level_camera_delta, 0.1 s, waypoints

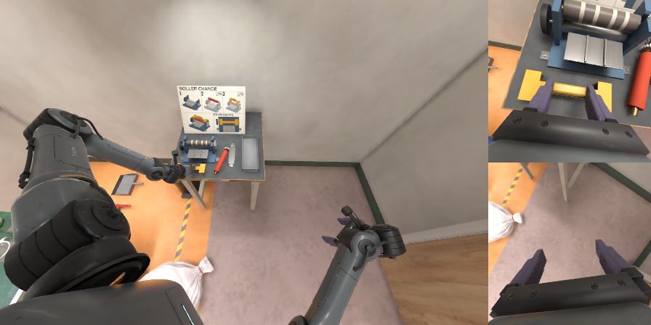R 361 696 119, -17 95 28, 76 -5 64, 94. L -320 797 478, 1 76 64, 100 1 -3, 59. Base. Head 48 58. Camera 854, 0 84 54, 100 0 0

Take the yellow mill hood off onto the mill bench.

R500500500 L500501500500500500523 B500500500 E500500
